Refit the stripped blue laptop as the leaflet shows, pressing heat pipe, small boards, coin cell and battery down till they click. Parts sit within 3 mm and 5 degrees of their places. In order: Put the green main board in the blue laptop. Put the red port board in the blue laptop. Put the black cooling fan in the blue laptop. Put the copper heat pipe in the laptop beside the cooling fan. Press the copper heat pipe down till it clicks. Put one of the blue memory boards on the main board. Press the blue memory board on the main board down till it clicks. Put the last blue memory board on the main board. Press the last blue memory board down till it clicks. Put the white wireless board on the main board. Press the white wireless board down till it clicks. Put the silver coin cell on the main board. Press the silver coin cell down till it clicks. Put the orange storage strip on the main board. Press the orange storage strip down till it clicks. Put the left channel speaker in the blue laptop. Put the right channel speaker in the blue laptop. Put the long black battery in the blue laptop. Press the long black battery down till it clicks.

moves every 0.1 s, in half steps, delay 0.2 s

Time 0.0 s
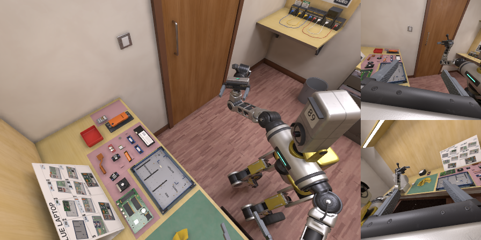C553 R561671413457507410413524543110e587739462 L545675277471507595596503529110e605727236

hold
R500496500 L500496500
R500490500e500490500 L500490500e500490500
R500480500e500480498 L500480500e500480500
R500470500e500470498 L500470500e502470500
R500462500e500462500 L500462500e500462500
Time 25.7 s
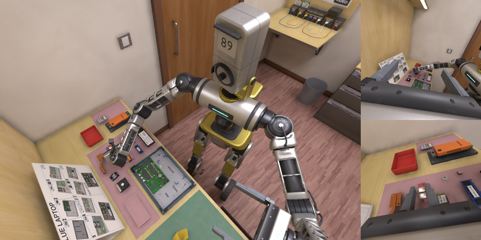C553 R388744385446554565577500564026e443693414 L524620276418507557557503582110e597672280

R500518498
R502520500
R502518500
R500512500
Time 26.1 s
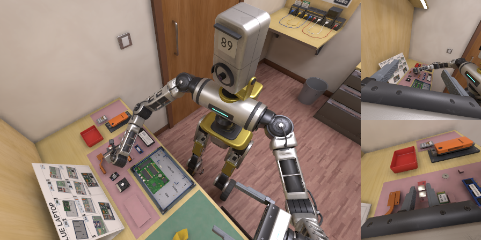C553 R388746385446554564576499565026e443693413 L524620276418507557557503582110e597672280

hold
hold
hold
R500500500500500498487
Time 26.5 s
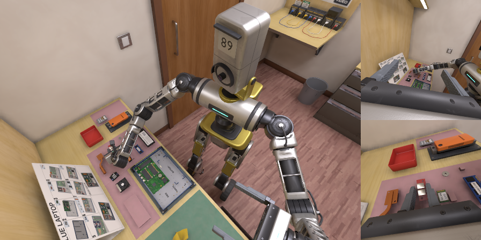C553 R388748385446554564576499565026e444694412 L524620276418507557557503582110e597672280

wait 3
R500500500500500500494
hold
hold
R500478500
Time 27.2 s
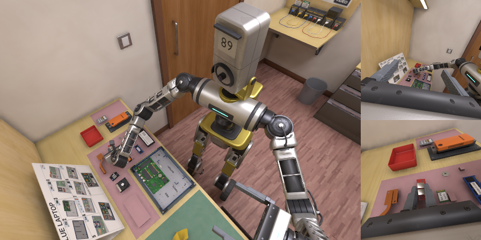C553 R388748385446555564576499565018e444694412 L524620276418507557557503582110e597672280

R502456498
R519444488498500500500
R538446478498500498500
R543464473498500498500e490484497
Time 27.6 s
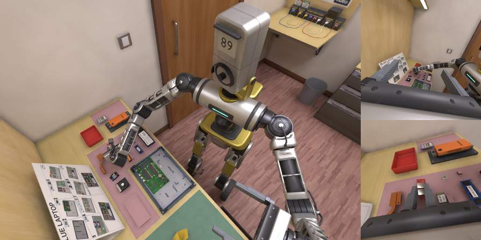C553 R389742384446555564576499565018e443693414 L524620276418507557557503582110e597672280

R543488471498500498500e478462484
R543500473498502496500e473450477
R544502475496502496500e479454474
R558502463496500496500e484454464
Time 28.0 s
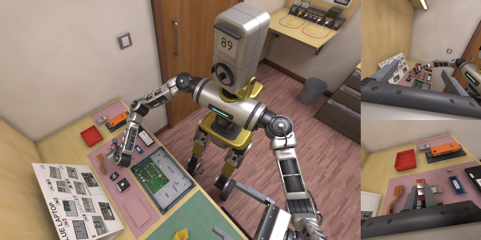C553 R398736378446557562575500566018e440688414 L524619276418507557557503582110e597672280

R577502451493500495500e488452447
R589500446493502495500e497462440
R591500446495502494500e507472437
R591500446495500492500e513478434
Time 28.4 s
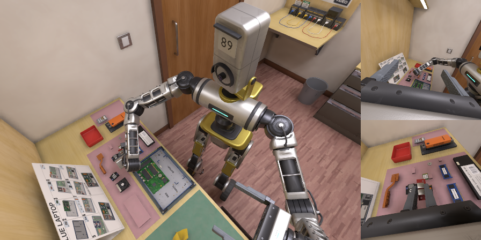C553 R412736369448561560575500566018e436678405 L524620276418507557557503582110e597672280

R590500444493500493500e519482434
R590500444493500495500e524482431
R590502444493500495500e530476426
R590502444493502495500e536472426
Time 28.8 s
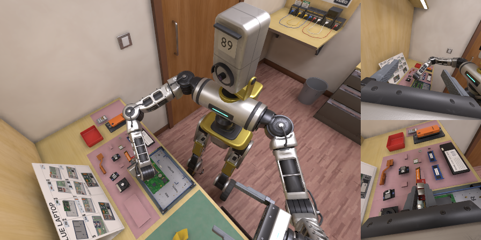C553 R432736357451566557576500565018e438672391 L524619276418507557557503582110e597672280

R588500444493502495500e542472427
R588500444493500495500e550468426
R591500446493500495500e557468429
R591500446493500493500e561476435
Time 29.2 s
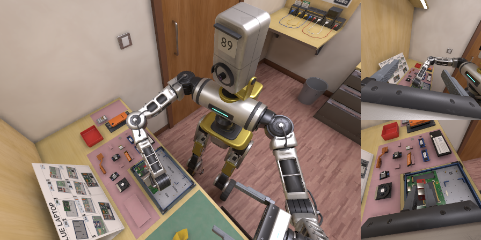C553 R452736345453570554576500565018e446667375 L524620276418507557557503582110e597672280

R588500444493500493500e566484440
R588500444493500495500e567498450
R587500446493500495500e568510458
R572510458
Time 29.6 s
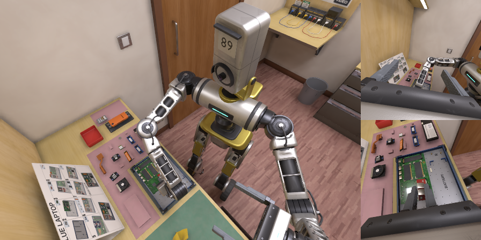C553 R472736333456574551576500565018e460661360 L524620276418507557557503582110e597672280

R549522470496500496500
R526534485
R507536493
R500526500
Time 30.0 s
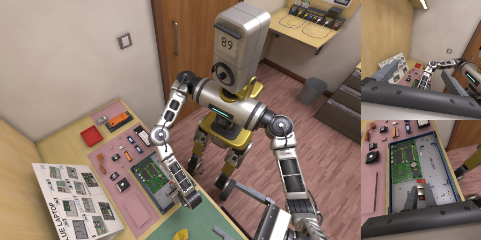C553 R486739324459577549576500565018e473665353 L525620276418507557557503582110e597672280

R500512500
hold
hold
R500500500
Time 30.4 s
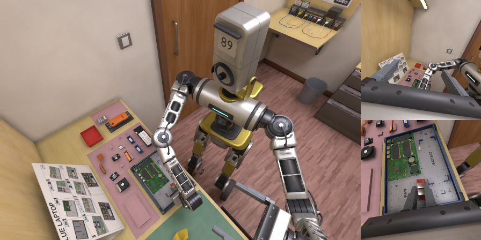C553 R486744324459577548576500565018e476669353 L524620276418507557557503582110e597672280

R500500500502498498500
hold
R500500500504500500500
R500500500504500500500
R500502500502500498500
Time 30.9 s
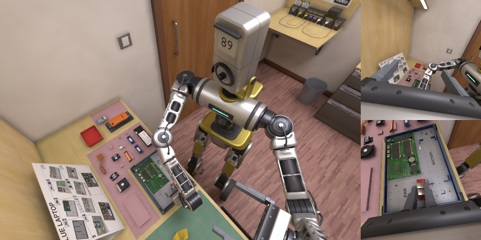C553 R486744324459577549576499566018e476669353 L524620276418507557557503582110e597672280

R500500500502500498500
R500500500502500498500
R500500500502500498500
R500500500502500498500
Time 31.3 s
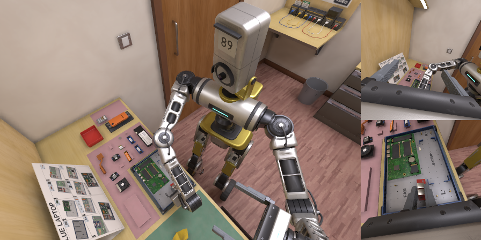C553 R486744324460576551576496565018e477669352 L524620276418507557557503582110e597672280

R500500500504498498500
hold
R500500500502500500500
R500500500502500500500
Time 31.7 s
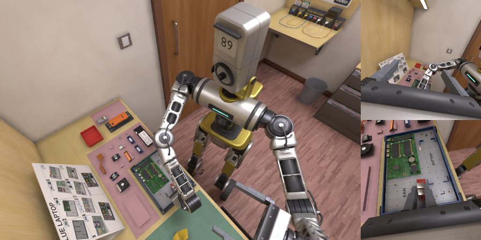C553 R486744324461576552575494566018e477670352 L524620276418507557557503582110e597672280

R500500500502500498500
R500500500502500498500
R500500500504500498500
R500500500
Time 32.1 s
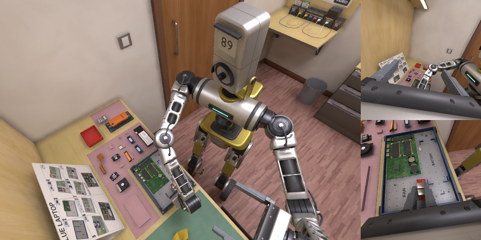C553 R486744324462576553575492566018e478670352 L524620276418507557557503582110e597672280

R500500500502498498500
R500500500502498498500
hold
R500500500502500500500
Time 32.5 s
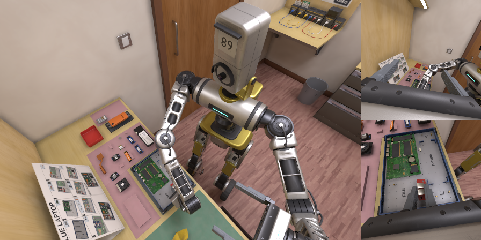C553 R486744324462575554574489566018e478670352 L524620276418507557557503582110e597672280

R500500500504500498500
hold
R500500498502500498500
hold
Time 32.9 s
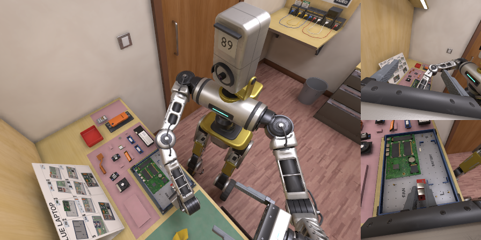C553 R486744324463575556574487566018e479671352 L524620276418507557557503582110e597672280

R500500500502498500500
R500500500504498500500
R500500500504500498500
hold
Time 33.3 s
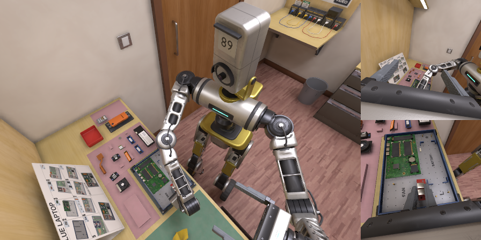C553 R486744324464574556573486566018e480671352 L524620276418507557557503582110e597672280

R498500500502500498500
hold
R500500500502500498500
R502500500502498498500
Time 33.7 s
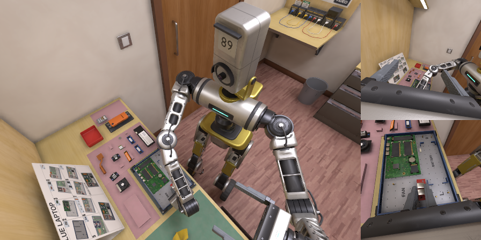C553 R486744324465574558573483566018e480672352 L524620276418507557557503582110e597672280

R502500500504498498500
R500500500
R500500500502500500500
R500500500502500500500
